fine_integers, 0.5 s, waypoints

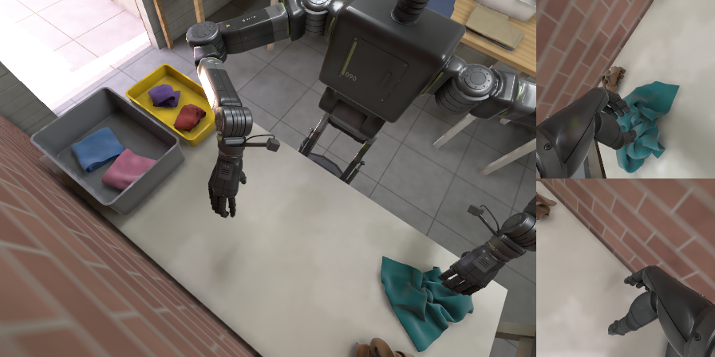R 532 -93 214, -4 13 -99, 95 33 0, 88, tips 15 -6 124, 21 95 127, 4 99 125, -12 100 121, -28 98 106. L 304 516 130, 6 14 -99, -96 27 -2, 35, tips 14 -22 124, 21 -72 126, 4 -72 125, -12 -73 121, -27 -74 109. Base. Camera 713 95 892, -38 -21 -90, -60 79 7
53166,-9260,21390,-17591,-24692,-1178,8775,1497,-567,12444,2056,9525,12720,415,9892,12536,-1220,9969,12135,-2763,9795,10568,30398,51636,13033,-18111,23974,1103,3511,1440,-2207,12442,2122,-7198,12559,396,-7240,12533,-1233,-7255,12143,-2734,-7449,10879,0,0,0

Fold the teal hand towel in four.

53161,-9264,21396,-17589,-24691,-1178,8834,1512,-572,12442,2051,9971,12560,418,9880,12529,-1225,9948,12138,-2787,9961,10582,28897,53097,11227,-14184,25824,1471,4505,1508,-1639,12441,2124,-7722,12561,393,-7755,12536,-1236,-7779,12146,-2730,-7987,10881,0,14,-1
